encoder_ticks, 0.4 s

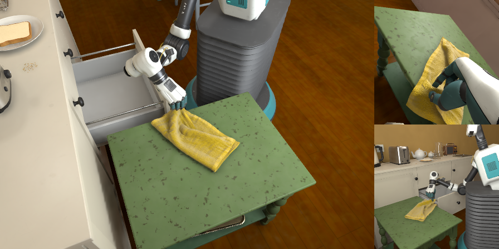R joints 41 5 95 -134 107 115, 506 -52 591, -6 4 -100, 14 99 4, 0, tips 15 35 123, 16 57 124, 6 43 68, -10 41 61, -22 40 55. Torso joints 85. Camera 1096 311 1383, -53 -29 -80, -48 88 0
2519,2106,3124,527,3262,3357,0,15,35,123,16,57,124,6,43,68,-10,41,61,-22,40,55,85

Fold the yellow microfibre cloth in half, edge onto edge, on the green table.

2516,2108,3127,528,3263,3346,0,15,36,123,16,55,124,6,43,68,-10,41,61,-21,40,55,85
